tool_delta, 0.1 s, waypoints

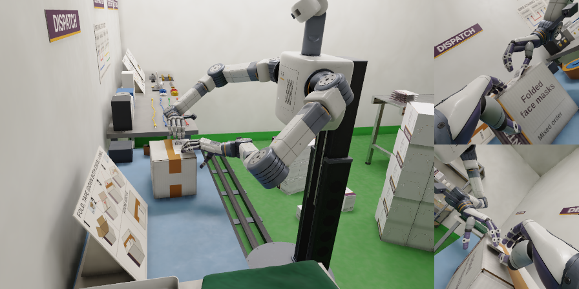R -141 501 1271, 15 63 -76, 18 -78 -61, 20, tips 14 27 125, 21 62 125, 4 62 125, -12 61 122, -28 63 110. L -81 555 1198, -68 73 12, 71 69 -13, 89, tips 15 5 124, 21 -99 125, 4 -99 125, -12 -98 122, -28 -98 105. Base. Camera 702, 1 38 92, 100 -3 0

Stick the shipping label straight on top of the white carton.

R498489478500500500501t500501500i500503501m500503500r500505500l500504500 L500506506497499499485t499499500i500510502m500509501r500499500l500500500 B500500500
